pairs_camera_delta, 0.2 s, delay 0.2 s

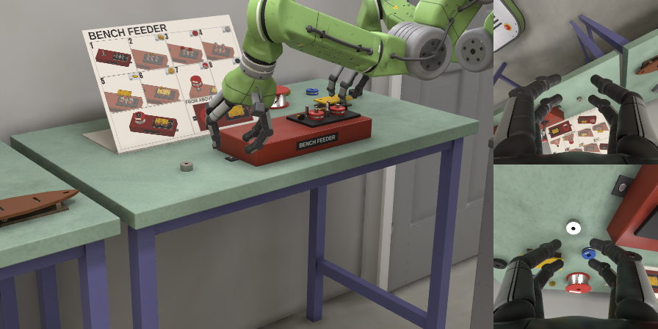R 256 -188 2042, -26 82 51, -63 25 -73, 42, tips 18 -29 147, 18 29 147, -18 29 147, -18 -29 147. L -26 -47 1417, -27 76 58, -95 -14 -26, 44, tips 18 30 147, 18 -30 147, -18 -30 147, -18 30 146. Base. Camera 569, 0 -94 -33

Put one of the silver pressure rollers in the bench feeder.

R: position x=+1 y=+0 z=+2 rotation rx=+0.3 ry=-1.1 rz=-0.3 thumb thumb_x=+0 thumb_y=-1 thumb_z=+0 index index_x=+0 index_y=+0 index_z=+0 middle middle_x=+0 middle_y=-1 middle_z=-1 ring ring_x=+0 ring_y=+0 ring_z=+0 | L: position x=+0 y=+0 z=+0 grip=+1 thumb thumb_x=+0 thumb_y=+0 thumb_z=+0 index index_x=+0 index_y=+0 index_z=+0 middle middle_x=+0 middle_y=+0 middle_z=+0 ring ring_x=+0 ring_y=+0 ring_z=+0 | base forward=+0 left=+0 turn_left=+0.0
